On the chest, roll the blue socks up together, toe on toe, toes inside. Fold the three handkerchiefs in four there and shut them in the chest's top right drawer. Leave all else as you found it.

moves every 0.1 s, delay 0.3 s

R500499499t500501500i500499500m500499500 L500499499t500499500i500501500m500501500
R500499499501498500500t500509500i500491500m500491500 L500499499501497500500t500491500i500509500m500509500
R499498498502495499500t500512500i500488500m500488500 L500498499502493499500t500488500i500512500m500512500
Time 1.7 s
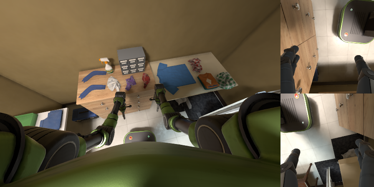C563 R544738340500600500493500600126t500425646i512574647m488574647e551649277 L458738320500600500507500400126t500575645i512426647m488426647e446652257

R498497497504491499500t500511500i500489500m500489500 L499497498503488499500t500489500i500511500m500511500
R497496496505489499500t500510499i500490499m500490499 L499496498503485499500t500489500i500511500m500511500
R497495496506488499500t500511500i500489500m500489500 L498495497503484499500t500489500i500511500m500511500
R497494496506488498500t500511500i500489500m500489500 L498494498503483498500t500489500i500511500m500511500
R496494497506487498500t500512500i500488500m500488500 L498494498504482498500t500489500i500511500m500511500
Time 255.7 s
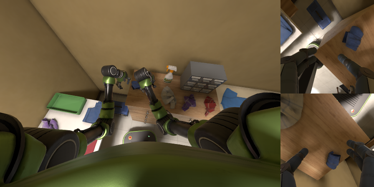C563 R516671352500600500421500439091t500446645i512553647m488554647e541650272 L466669358500600500582500558050t500534645i512468646m488467647e446650269

B496481473
R503500499500500500500 B493468455
L508498498 B491458442
B490453436
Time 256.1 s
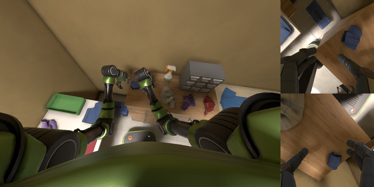C563 R517671352500600500421500439091t500446645i512553647m488554647e541650272 L467669358500600500582500558050t500534645i512468646m488467647e446650269

R504499499 B491454438
B492461446
B494473460
B497487479
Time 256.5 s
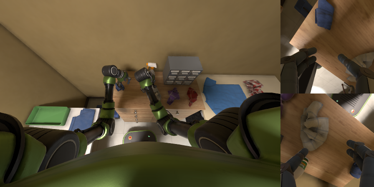C563 R517672352500600500420500439091t500446645i512553647m488554647e542650271 L467669357500600500582500558050t500534645i512467646m488467647e447650269

hold
hold
hold
hold
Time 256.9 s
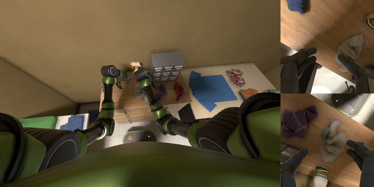C563 R514671353499600500421500439091t500446645i512553647m488554647e537650273 L464669358499600500582501558050t500534645i512468646m488467647e443650269

hold
hold
hold
hold
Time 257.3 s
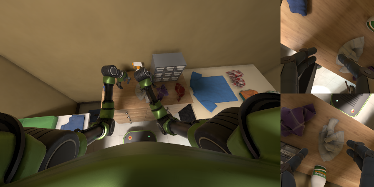C563 R517671353500600500421500439091t500446645i512553647m488554647e542650272 L467669357500600500582500558050t500534645i512467646m488467647e447650269

hold
R506498505500498500500t500506500i500494500m500495500 L507506496500497500500t500495500i500505500m500505500
R514496510500495500500t500513500i500488500m500489500 L516513493500494500500
R521494515500493500500i500488500m500488500 L525520489500492500500t500495500m500505500
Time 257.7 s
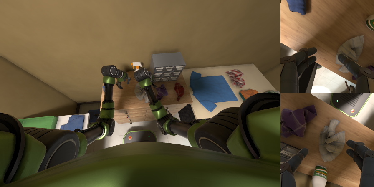C563 R516671353500600500421500439091t500446645i512553647m488554647e540650272 L466669357500600500582500558050t500534645i512467646m488467647e446650269

R523494517500492500500t500512500i500488500m500488500 L529524488500490500500t500499500i500500501m500501500
R522494519500491500500t500512500i500488500m500488500 L531527489501490500500t500494499i500504499m500505499
R521495519500491500500t500512500i500488500m500488500 L532529489501489500500t500498500i500503500m500503500
R518497519501490500500t500511500i500489500m500488500 L533529491501489500500t500493499i500506499m500506499
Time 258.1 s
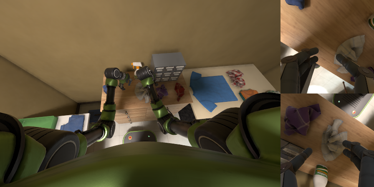C563 R520671356500600500424500435068t500457645i512542647m488543647e541650273 L471673355500600499578500563040t500529645i512472646m488472647e447650266

R516498518501490500500t500505499i500496499m500496499 L534529492500489499500t500500501i500501500m500500501
R514500517501490500500t500502500i500497500m500497500 L535529493500489499500m500499500
R512501516500490500500t500504499i500496499m500496499 L535529494500490500500
R510503514500491500500t500512497i500490498m500490498 L534529495501491500500
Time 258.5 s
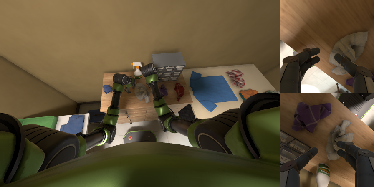C563 R527669362500600500431500428041t500471645i512529647m488530647e543649276 L481682353500600500570500571031t500524645i512476646m488476646e448652260

R508504513500491500500t500502500i500498500m500498500 L533527495501492500500
R506505511501491500500t500497501i500502501 L531525496501492500500
R504505509501492500500i500504501 L527522496501493500500
L519516498
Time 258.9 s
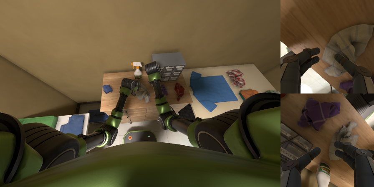C563 R530670367500600500438500422032t500476644i512524646m488525646e544649278 L491691351500600500563501578034t500526646i512475646m488475646e450652258

R501502502500497500500 L511509498500497499500
L504503499500499499500
L501500499
hold
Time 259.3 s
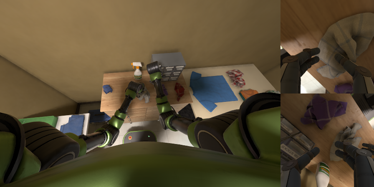C563 R532672370500600500445500416035t500473645i512526646m488526646e545649279 L500699350499600500556500583034t500526646i512475646m488474646e452652258

hold
L500504499500501500500
L500508500500502500500
L499513500500504500500
L499515500500504500500
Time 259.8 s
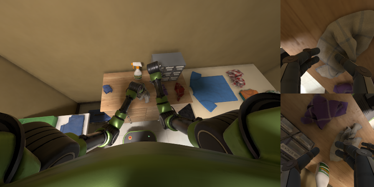C563 R532672370500600500446500416036t500473645i512526646m488526646e545649279 L501699350500600500556500583034t500526646i512475646m488474646e452652258

L499516500500504500500
L500515500500504500500
L500510500
hold
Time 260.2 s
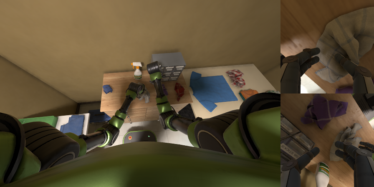C563 R532672370500600500446500416036t500473645i512526646m488526646e545649279 L500703351500600500558500581034t500526646i512475646m488474646e452652259

hold
hold
hold
L500500499
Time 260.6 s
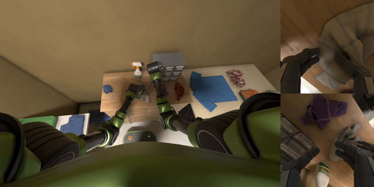C563 R532672370500600500446500416036t500473645i512526646m488526646e545649279 L500707351500600500561500579034t500526646i512475646m488474646e452652259

L500502499
L500503499
L500504499
L500504499
L500504499
hold
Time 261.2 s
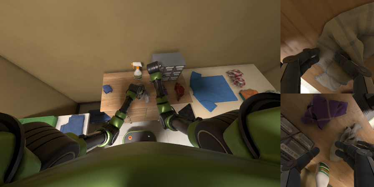C563 R532672370500600500446500416036t500473645i512526646m488526646e545649279 L500707351500600500561500579034t500526646i512475646m488474646e452652259

Lt500501500
Lt500502500
R500499500
Lt500502500i500499501m500500501
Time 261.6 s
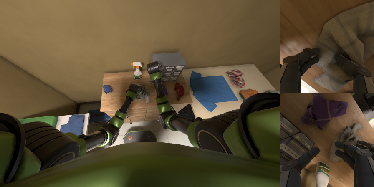C563 R532672371500600500446500416036t500473645i512526646m488526646e545649279 L501708351500600500561499579034t500525646i512475646m488474646e452652259

Lt500502500
Lt500502500
Lt500497500i500503500m500504500
Lt500496500i500505500m500505500
Lt500495500
Lt500496500i500504500m500505500
L499503498t500496500i500504500m500504500
Lt500496500i500504500m500504500
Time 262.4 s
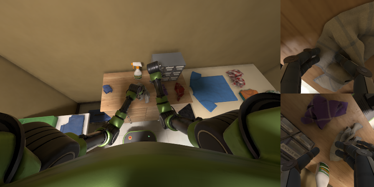C563 R532672371500600500446500416036t500473645i512526646m488526646e545648279 L501708351500600500561500579031t500525645i512477646m488476646e452652259

Lt500496500i500504500m500504500
Lt500496500i500504500m500504500
Lt500496500i500504500m500504500
Lt500496501i500504501m500504501
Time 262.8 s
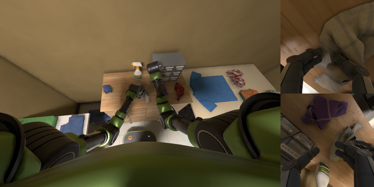C563 R532672371500600500446500416036t500473645i512526646m488526646e545648279 L501708351500600500561500579022t500520645i512482646m488481646e452652259

Lt500496501i500504501m500504501
Lt500496500i500504500m500504500
Lt500495500i500505500m500505500
Lt500495500i500505500m500505500
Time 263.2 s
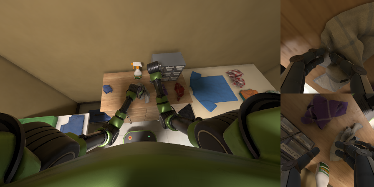C563 R532672371500600500446500416036t500473645i512526646m488526646e545648279 L501708351500600500561500579013t500516645i512486646m488486646e452652259

L500502498t500495500i500505500m500505500
Lt500495500i500505500m500505500
L499503498t500495500i500505500m500505500
Lt500500499i500506500m500506500
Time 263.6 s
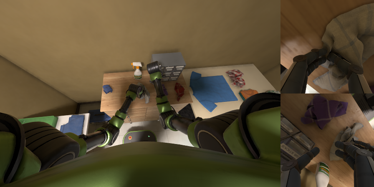C563 R532672371500600500446500416036t500473645i512526646m488526646e545648279 L501708351500600500561499579001t500510645i512492647m488492647e452652259

Lt500500499i500501499m500507499
L499503498t500492497i500506498m500505498
Lt500483493i500511495m500509495
Lt500476489i500517492m500515492
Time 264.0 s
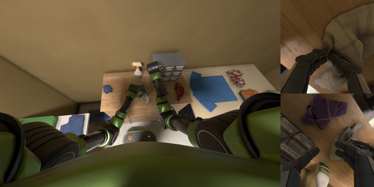C563 R532672371500600500446500416036t500473645i512526646m488526646e545648279 L501708351500600500561500579000t500511646i512494648m488495648e452652259

Lt500476487i500518491m500517491
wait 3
L499497498500501500500
L498492497
L496487497500502500500
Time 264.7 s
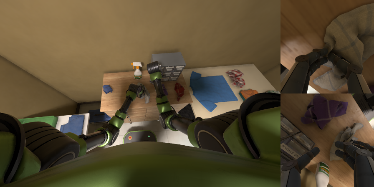C563 R532672371500600500446500416036t500473645i512526646m488526646e545648279 L501708351500600500561500579000t500509646i512494647m488495647e452652259

L495483497500502500500
L492485497500503500500
L490486497500503500500
L487489497500503501500
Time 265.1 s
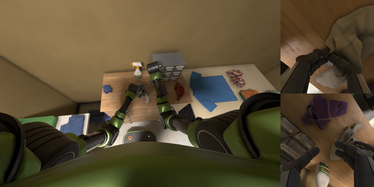C563 R532672371500600500446500416036t500473645i512526646m488526646e545648279 L500705350500600500562500578000t500507645i512495647m488496647e452652258

L485490496499503500500
L482492496499503500500
L480494496500503500500
L479495496500503500500
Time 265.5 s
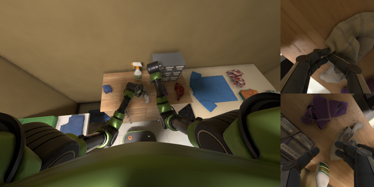C563 R532672371500600500446500416036t500473645i512526646m488526646e545648279 L497701350500600500565500576000t500507645i512495647m488496647e451652257

L480497495500503501500
L486498496
L492499497
hold
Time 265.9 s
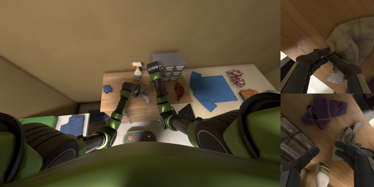C563 R532672371500600500446500416036t500473645i512526646m488526646e545648279 L491699349500600500567500574000t500507645i512495647m488496647e449653255

hold
hold
R496501500 L493499498500503500500
R493503501 L487499497500505500500
R489505502 L480500496500507499500
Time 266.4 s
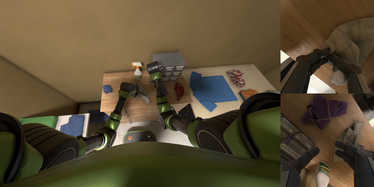C563 R532672371500600500446500416036t500473645i512526646m488526646e545648279 L488699348499600499568501573000t500507645i512495647m488496647e448653254

R487506503 L477500495500508500500
R486506503 L475500495500509500500
R485507503 L473500495501509500500
R484507503 L472500495500510500500
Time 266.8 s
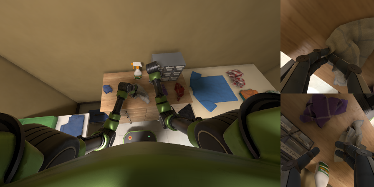C563 R529673371500600500446500416036t500473645i512526646m488526646e544648279 L484699348500600499572501570000t500507645i512495647m488496647e447653253

R483508504 L472500495500510500500
R482508504 L471500494500510500500
R481509504 L470500494500510500500
R480510504 L470500494500510500500
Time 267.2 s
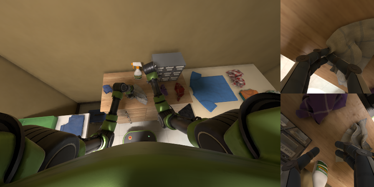C563 R525675373500600500446500416036t500473645i512526646m488526646e543648281 L476699347500600500578500562000t500507645i512495647m488496647e446653251

R480510503 L471500495500510500500
R479510503 L472501495500509500500
R479509503 L472501495500509500500
R480509503 L473501495500508501500
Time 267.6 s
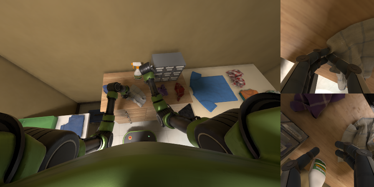C563 R519678374500600500446500416036t500473645i512526646m488526646e540647282 L466700345500600500585500553000t500507645i512495647m488496647e444653250

R481509503 L475501495500508501500
R482509503 L476501496500508501500
R483508503 L479501496500507500500
R488505501 L485501497500505500500
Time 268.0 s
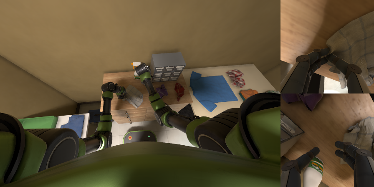C563 R512682376500600500446500416036t500473645i512526646m488526646e538646284 L457700344500600500589500545000t500507645i512495647m488496647e444653250

hold
R498501499
hold
hold
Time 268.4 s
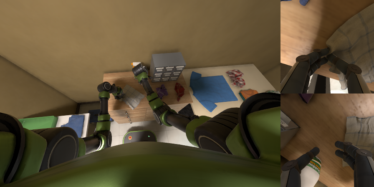C563 R507684377500600500446500416036t500473645i512526646m488526646e536644286 L451701343500600500592500538000t500507645i512495647m488496647e443653250

hold
hold
hold
R502499500
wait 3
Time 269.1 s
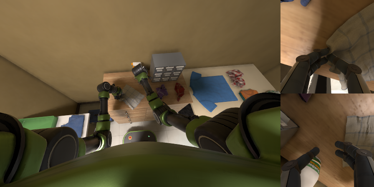C563 R507684377500600500446500416036t500473645i512526646m488526646e535644286 L451701343500600500593500538000t500507645i512495647m488496647e443653250

hold
R499499495 L498500499500499500500
R498498491 L496502499500498500500
R498498487 L495503498500497500500
R498498485 L495503498500497500500
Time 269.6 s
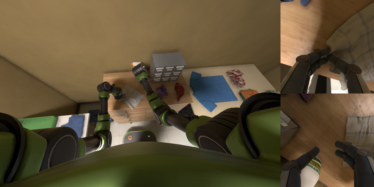C563 R507684377500600500446500416036t500473645i512526646m488526646e535644286 L451701343500600500593500538000t500507645i512495647m488496647e443653250

R497498484 L495503498500497500500
R497498484 L494504498500496500500
R497498484 L494504498500496500500
R497498483 L494504498500496500500
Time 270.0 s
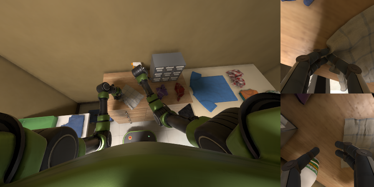C563 R507684374500600500446500416036t500473645i512526646m488526646e536645284 L449702343500600500592500540000t500507645i512495647m488496647e443653250

R497498482 L495504498500496500500
R496498481 L495504498501495500500
R496498481 L496504498501495500500
R497498481 L496504498
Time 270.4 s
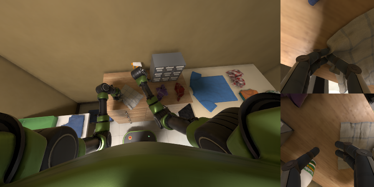C563 R505683369500600500446500416036t500473645i512526646m488526646e537647280 L447703342500600500590500544000t500507645i512495647m488496647e443653249

R497498481 L497503498500497500500
R497498481 L497503498
R496498482 L498503498500498500500
R497498482 L498503499500498500500
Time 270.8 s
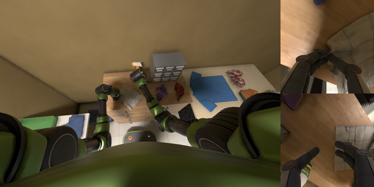C563 R504683363500600500446500416036t500473645i512526646m488526646e537648277 L446705342500600500588500548000t500507645i512495647m488496647e443654248

R497498482 L498503499500498500500
R497498483 L498503499500498500500
R497498484 L498503499500498500500
R497498484 L499503498
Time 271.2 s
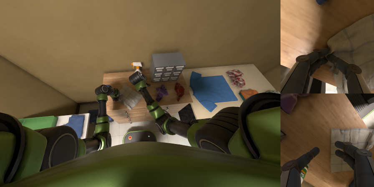C563 R503682357500600500446500416036t500473645i512526646m488526646e538649273 L445706342500600500586500550000t500507645i512495647m488496647e443654247

R497498485 L499502499500498500500
R497498487 L500502499
R499498490 L500501499
R500499494
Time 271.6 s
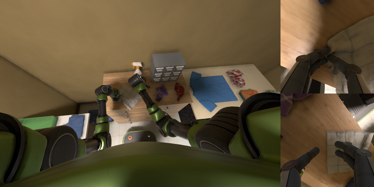C563 R502682353500600500446500416036t500473645i512526646m488526646e539650270 L444707342500600500586500552000t500507645i512495647m488496647e443654247

hold
hold
hold
Lt500482490i500513493m500513493
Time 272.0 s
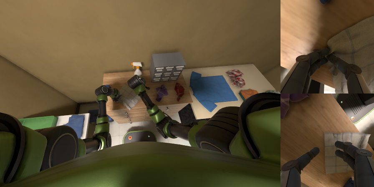C563 R501682350500600500446500416036t500473645i512526646m488526646e540651268 L444708342500600500585500553000t500507645i512495647m488496647e443654247

Lt500497496i500498497m500498497
Lt500515500i500482500m500482500
Lt500522501i500477501m500477501
Lt500522502i500479501m500479501
Lt500511500i500489500m500489500
Lt500504500i500496500m500496500
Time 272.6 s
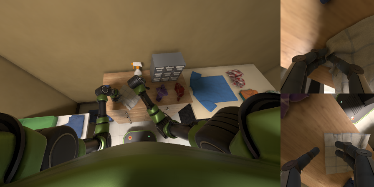C563 R501682350500600500446500416036t500473645i512526646m488526646e540651268 L444708342500600500585500553009t500513644i512487646m488487646e443654247

hold
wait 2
L501491499500499500500
L501482500500498500500
L502474500500496500500
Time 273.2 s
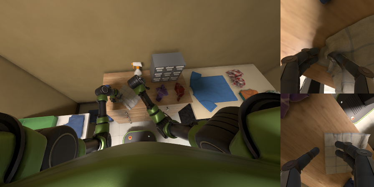C563 R501682350500600500446500416036t500473645i512526646m488526646e540651268 L444708342500600500585500553041t500530645i512472647m488472647e443654247

L503470502500495500500
L504469504500492500500
L506469507500489500500
L508470511500487500500
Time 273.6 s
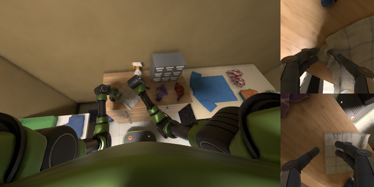C563 R501682350500600500446500416036t500473645i512526646m488526646e540651268 L444702342500600500583500555041t500530645i512472647m488472647e443654247

L510471515500486500500
L511473519500485500500
L512474521501486500500
L513478522500487500500
